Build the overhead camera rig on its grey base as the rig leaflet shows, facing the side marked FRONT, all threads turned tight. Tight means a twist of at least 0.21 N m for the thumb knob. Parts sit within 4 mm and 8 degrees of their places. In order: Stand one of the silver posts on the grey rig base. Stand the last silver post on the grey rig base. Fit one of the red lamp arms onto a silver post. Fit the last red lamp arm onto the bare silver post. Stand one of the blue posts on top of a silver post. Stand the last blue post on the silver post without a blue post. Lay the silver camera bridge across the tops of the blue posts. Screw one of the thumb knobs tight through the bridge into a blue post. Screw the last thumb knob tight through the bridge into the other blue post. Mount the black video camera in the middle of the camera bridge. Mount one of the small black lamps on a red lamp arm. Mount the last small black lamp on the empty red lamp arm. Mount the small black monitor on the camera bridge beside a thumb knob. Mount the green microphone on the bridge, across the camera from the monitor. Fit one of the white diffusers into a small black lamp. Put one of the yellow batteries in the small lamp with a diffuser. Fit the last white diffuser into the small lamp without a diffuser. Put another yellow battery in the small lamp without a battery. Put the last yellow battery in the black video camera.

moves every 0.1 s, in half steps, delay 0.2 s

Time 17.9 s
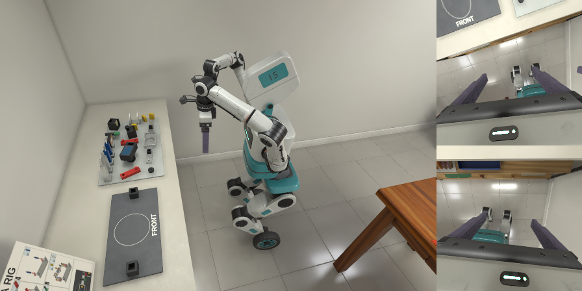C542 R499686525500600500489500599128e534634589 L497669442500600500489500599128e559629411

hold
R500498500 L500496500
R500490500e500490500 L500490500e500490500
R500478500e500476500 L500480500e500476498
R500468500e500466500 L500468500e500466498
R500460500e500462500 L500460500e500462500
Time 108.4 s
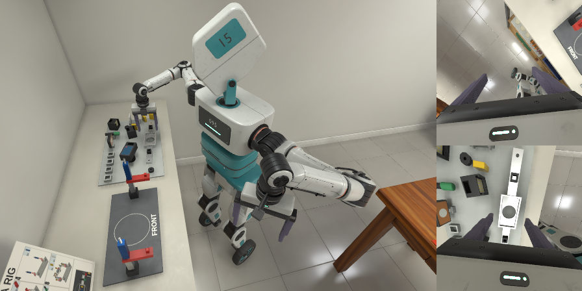C542 R407722523500600500598500518090e460646576 L542662335500600500406500534128e608628350

R498556500
R498550500
R500544500
R502534500
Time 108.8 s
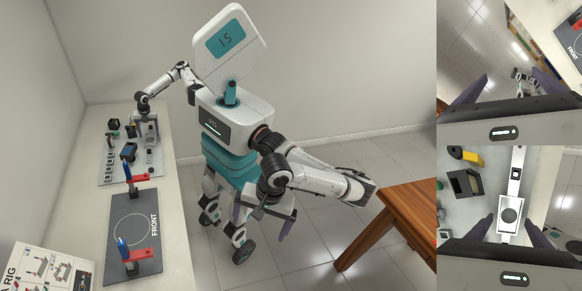C542 R407734523500600500598500518090e457646575 L542662335500600500406500534128e608628350

R500524500
R500514500
hold
hold
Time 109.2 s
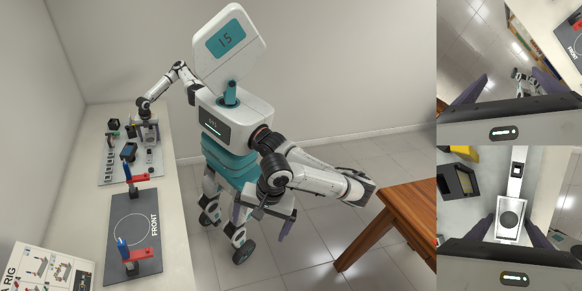C542 R407742523500600500598500518090e454646574 L542662335500600500406500534128e608628350

R500500500500500500460
R500500500500500500460
R500500500500500500460
hold
R500500502500500500460
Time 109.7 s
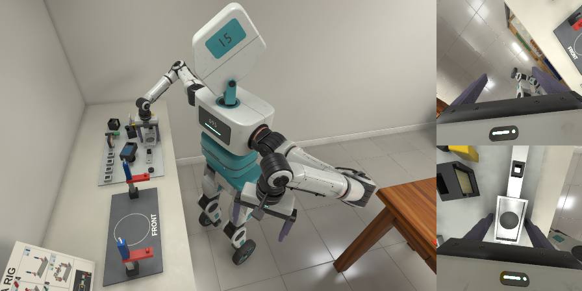C542 R407743523500600500598500518090e454646574 L542662335500600500406500534128e608628350

R500500500500500500490
R500500500500500500490
R500500500500500500490
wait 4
R500476500
R500450500e521504508
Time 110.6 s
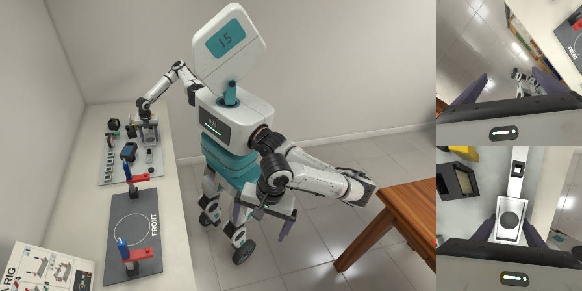C542 R407743523500600500598500518072e454646574 L542662335500600500406500534128e608628350

R500424500e527506511
R500406498e523504509
R500400498e515504506
R500400496e506502503
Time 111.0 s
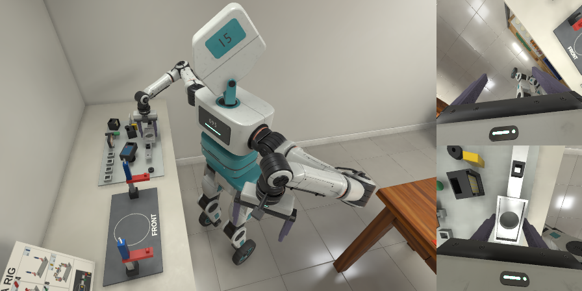C542 R407730524499600500598500518072e458646575 L542662335500600500406500534128e608628350

R504404484e490500497
R509408469500502498500e473502491
R519420440e453502485
R526432410500502500500e427496470
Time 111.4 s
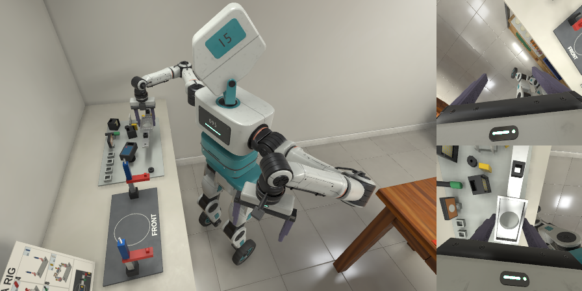C542 R408708521500600500598500518072e460647576 L542662335500600500406500534128e608628350

R532444393500502500500e410492456
R535454383500504500500
R535458379498504500500
R534460377498502498500
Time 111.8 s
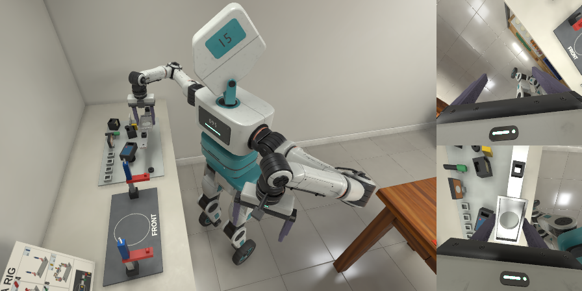C542 R414694501500600501599500516072e445646569 L542662335500600500406500534128e608628350

R528460376498502498500
R520458375498504500500
R510458376498504500500e429470375
R500458375e447462375
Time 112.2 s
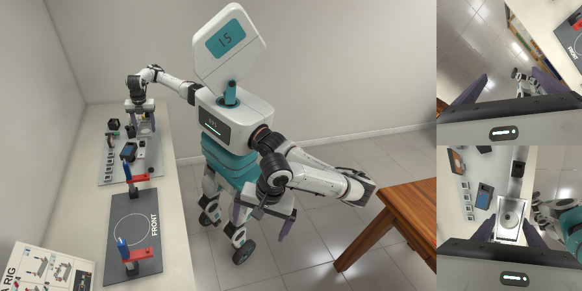C542 R420685474500600501599500513072e422642549 L542662335500600500406500534128e608628350

R488458376498502500500e467450384
R477458377498504500500e484438392
R465458379498504502500e497436397
R457460381496504502500e507442398
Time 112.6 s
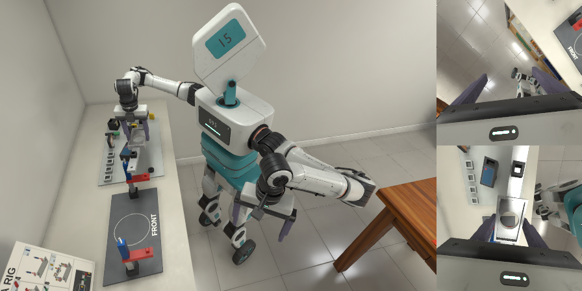C542 R419676447501600501599499510072e409633520 L542662335500600500406500534128e608628350

R451460382496504502500e514456395
R448460384498504504500e521470386
R452464388498504504500e531476387
R455470394
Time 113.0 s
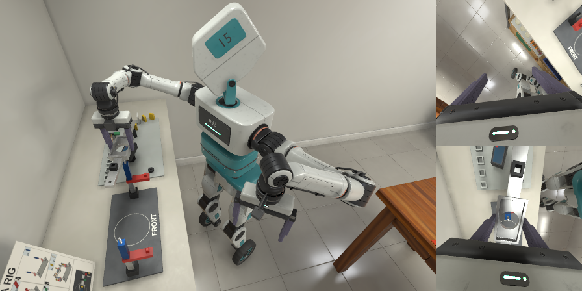C542 R410667421501600501600499507072e410621496 L542662335500600500406500534128e608628350

R461492413498502504500
R469522436
R478538465
R487540489
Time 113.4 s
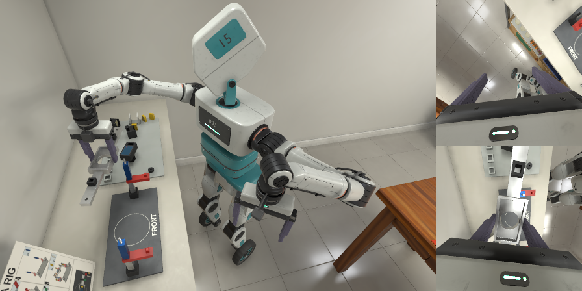C542 R402664400501600501600499505072e418618471 L542662335500600500406500534128e608628350

R494526499
hold
hold
B500500501
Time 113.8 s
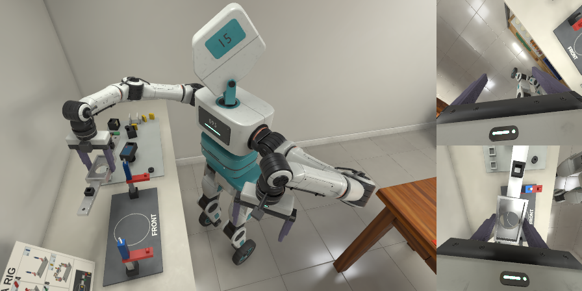C542 R400671397500600500600500505072e419621467 L542662335500600500406500534128e608628350

B498500510
B493500526
L504500500 B489500543
R506496499 L508500501 B487499553
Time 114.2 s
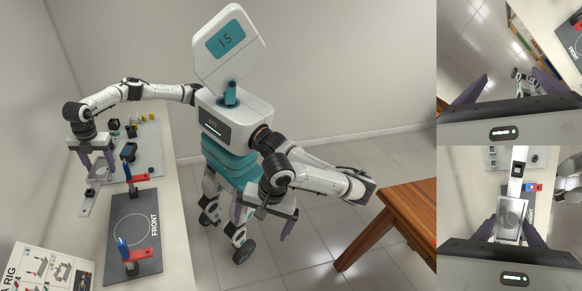C542 R402671394500600500600500507072e419621466 L545662336500600500405500532128e609628351

B487499553
B489500544
R498498501 B493500529
L498500499
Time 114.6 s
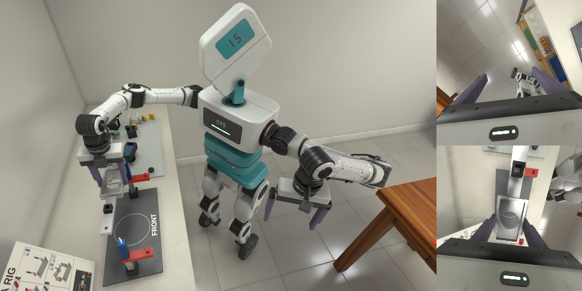C542 R419671379499600501597500523072e424621453 L570662343500600500401500517128e629629368

R496498501 L494500498
hold
hold
R504498501 L504500501
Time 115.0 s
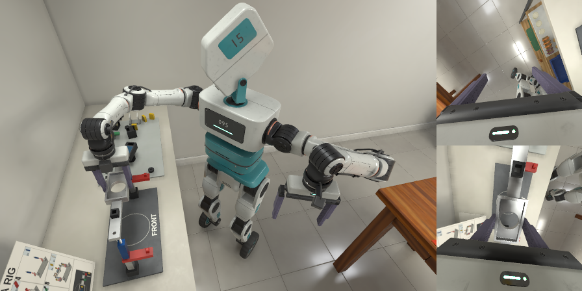C542 R422671376500600500597500526072e426621449 L574662345500600500401500514128e635628374

hold
hold
hold
hold
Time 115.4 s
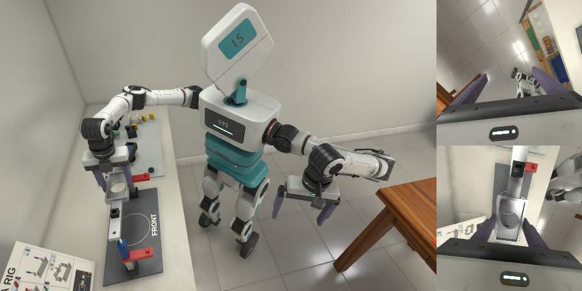C542 R422671376500600500597500526072e426621449 L574662345500600500401500514128e635628374

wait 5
R500500500
R501514503
R505528504
R503528503
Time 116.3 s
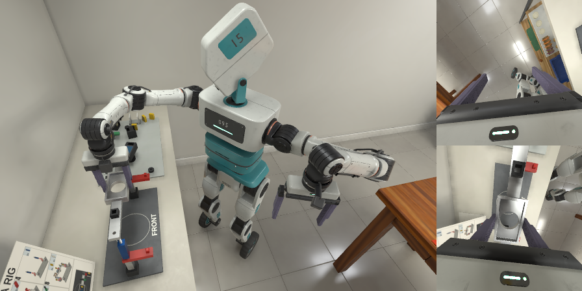C542 R422671376500600500597500526072e426622449 L574662345500600500401500514128e635628374

R501520503
R502510501
R504506501
R506504502
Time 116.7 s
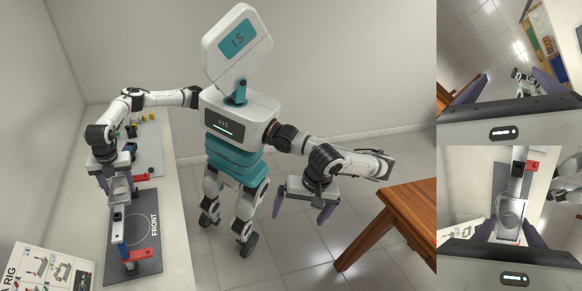C542 R423677377500600500597500526072e423624450 L574662345500600500401500514128e635628374

R508504503
R508504503
R508506503
R502510501
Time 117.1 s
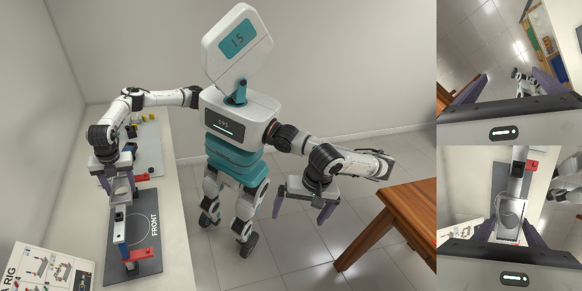C542 R424677377499600500597501526072e423624451 L574662345500600500401500514128e635628374

R498508499
hold
hold
hold
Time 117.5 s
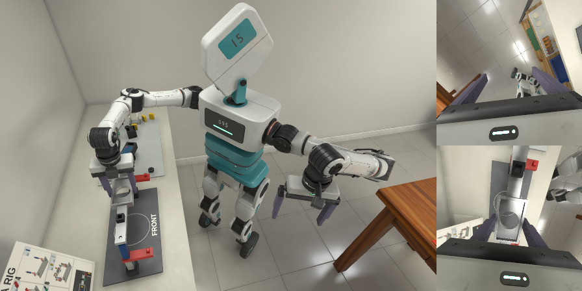C542 R425680377500600500597500526072e423625451 L574662345500600500401500514128e635628374

hold
hold
R500496500
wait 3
R496508499
R494518498
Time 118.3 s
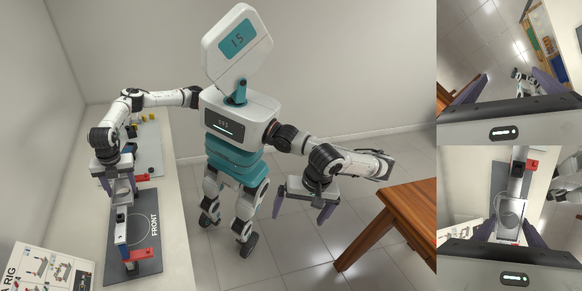C542 R425679377500600500597500526072e423625451 L574662345500600500401500514128e635628374

R492520499
R492514499
R492508499
R494504498
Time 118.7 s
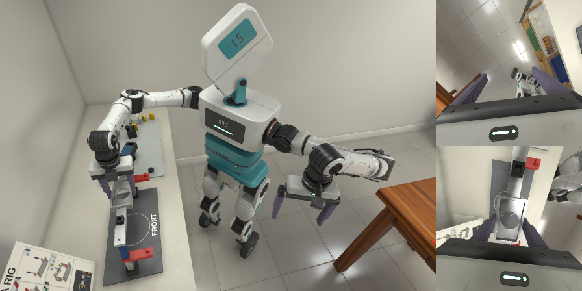C542 R423683377500600500597500526072e422627451 L574662345500600500401500514128e635628374

R496502499
hold
hold
hold
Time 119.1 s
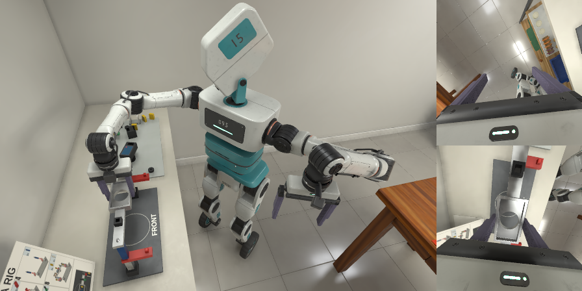C542 R422684376500600500597500526072e422628451 L574662345500600500401500514128e635628374

hold
hold
R502500501
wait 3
R500502500500500500516
hold
hold
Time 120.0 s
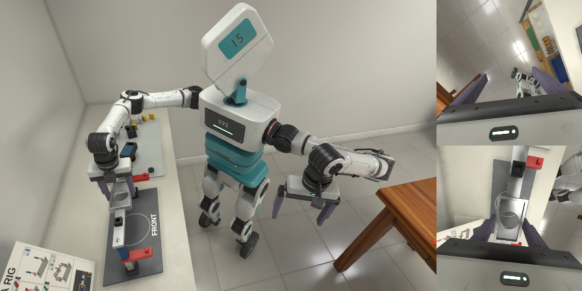C542 R422684376499600500597501526072e422628451 L574662345500600500401500514128e635628374

hold
hold
hold
R500488500
R500466500
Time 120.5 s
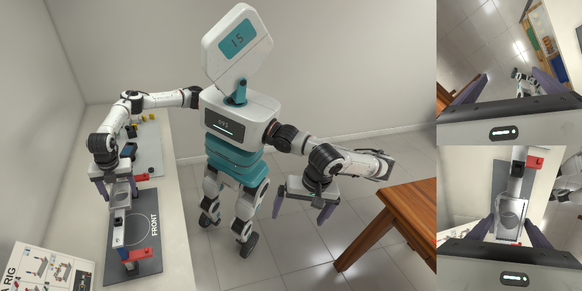C542 R422685376499600500597501526088e422628451 L574662345500600500401500514128e635628374

R498446512500494500500
R496438532500484500500
R491448560500470500460
R484472592501452498500
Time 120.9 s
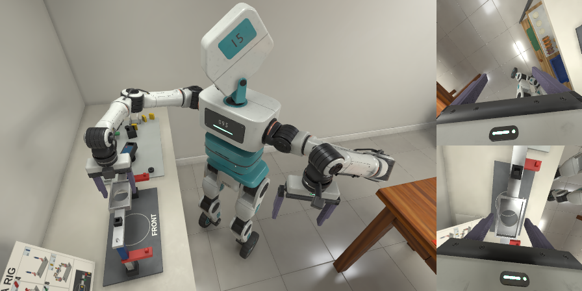C542 R422678377499600500596500528088e422625451 L574662345500600500401500514128e635628374

R481490614503440499500
R479494626502434501500e453504617
R480494630503432499500e465498623
R482494631503430499500e476506623
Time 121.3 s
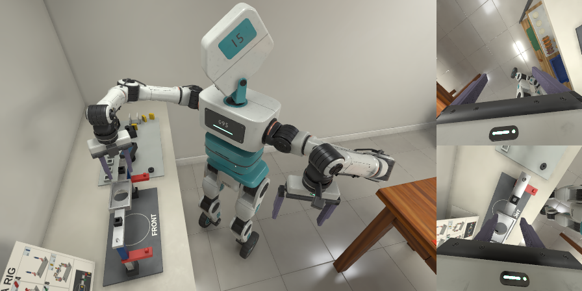C542 R419670396499600500582501558052e413623468 L574662345500600500401500514128e635628374

R482496631503430499500
R480496630503432499500
R481504622503436499500
R484522606503444499500
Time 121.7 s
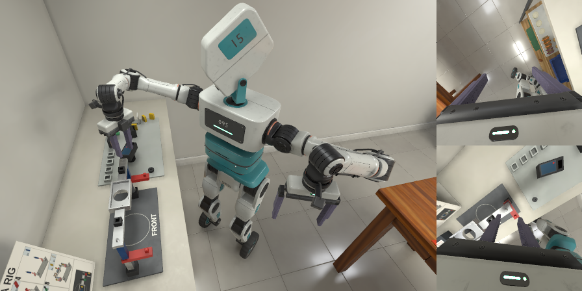C542 R415669425499600499541502591048e407625496 L574662345500600500401500514128e635628374

R489554578504458499500
R493592546504474499500
R497618522503488499500
R497626508
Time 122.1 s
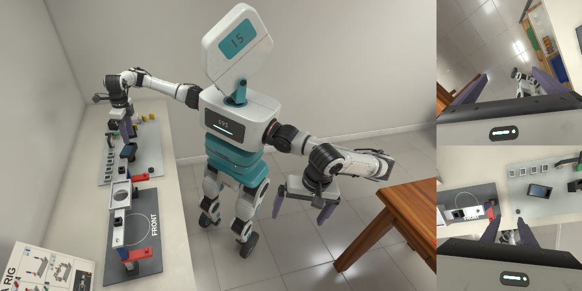C542 R411674447499600499500501600048e408634518 L574662345500600500401500514128e635628374

R499624502
R500618500
R500598500500500500500
R500566500
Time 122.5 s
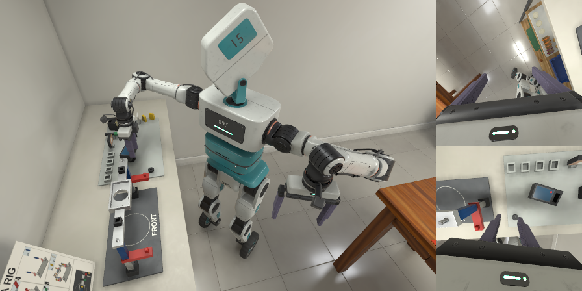C542 R411702450500600500495500600048e410642525 L574662345500600500401500514128e635628374

R500536500
R500514500
hold
hold
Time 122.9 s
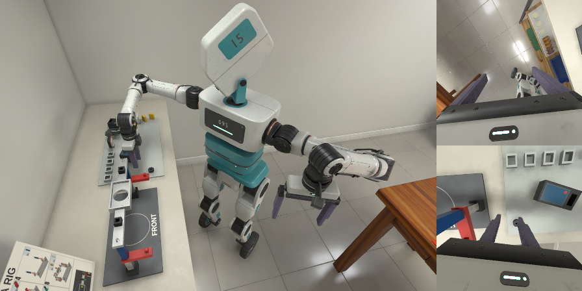C542 R411718450500600500495500600048e410646525 L574662345500600500401500514128e635628374

B499500500
B490500503
B476500507
B463500510
B459500510
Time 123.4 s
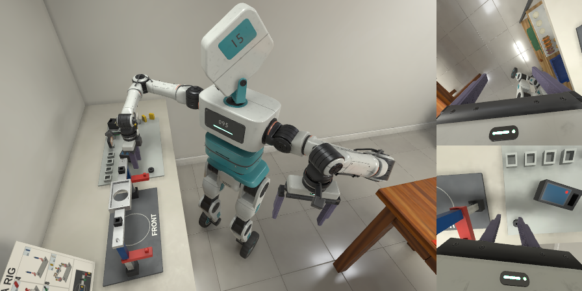C542 R411718451500600500495500600048e411646526 L575662346500600500401500514128e636628375

B466499509
B481499505
hold
hold
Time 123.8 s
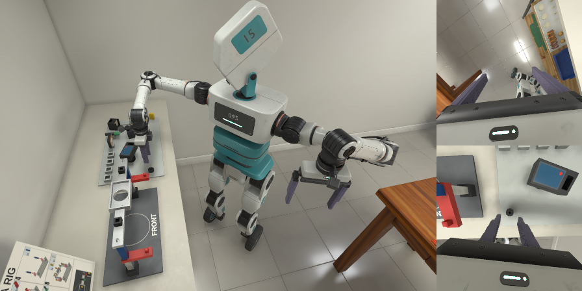C542 R422717461500600500492500600048e419646535 L589662361500600500401500511128e648628391

hold
hold
hold
hold
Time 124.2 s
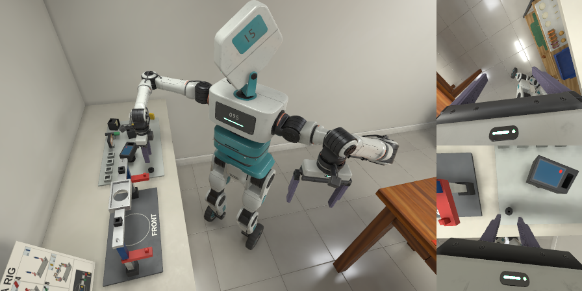C542 R422718461500600500491500600048e419646536 L589662362500600500401500510128e649628392

hold
hold
hold
hold
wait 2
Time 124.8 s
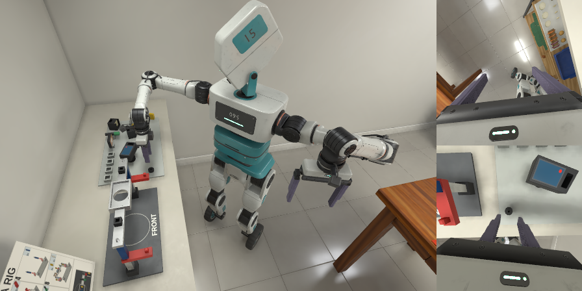C542 R422718461500600500491500600048e419646536 L589662362500600500401500510128e649628393

R500516500
R499536497
R499548497
R499552497
R500556500
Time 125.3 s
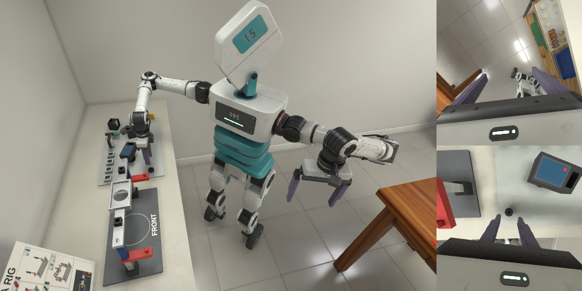C542 R422723461500600500491500600048e419646535 L589662362500600500401500510128e649628393

R500556500
R500552500
R500546500
R500536500
